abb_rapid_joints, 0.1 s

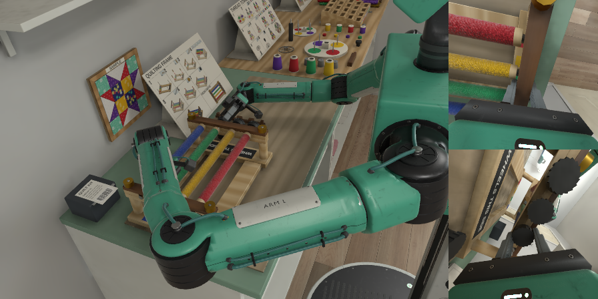R joints 34 39 -33 73 -42 73 -41, 645 -220 939, 8 100 0, -64 5 77, 42. L joints 84 36 -90 89 85 -86 -132, 646 186 940, 0 0 -100, 8 100 0, 28. Torso joints 653. Base. Camera 158 780 1677, 35 -71 -61, -92 -37 -10
T_ROB_R: MoveAbsJ [34.0,39.1,-33.0,73.2,-41.8,72.6,-40.6], vmax, fine, tool0;
T_ROB_R: g_MoveTo 42.5;
T_ROB_L: MoveAbsJ [83.8,36.1,-90.0,88.7,85.2,-86.3,-131.6], vmax, fine, tool0;
T_ROB_L: g_MoveTo 27.7;
Set_torso [652.5];
Set_base [0.0,0.0,0.0];

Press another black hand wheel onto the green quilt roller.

T_ROB_R: MoveAbsJ [34.0,38.1,-33.6,74.2,-42.5,70.9,-40.1], vmax, fine, tool0;
T_ROB_R: g_MoveTo 32.5;
T_ROB_L: MoveAbsJ [83.8,35.9,-90.0,88.6,85.2,-86.3,-131.6], vmax, fine, tool0;
T_ROB_L: g_MoveTo 0.0;
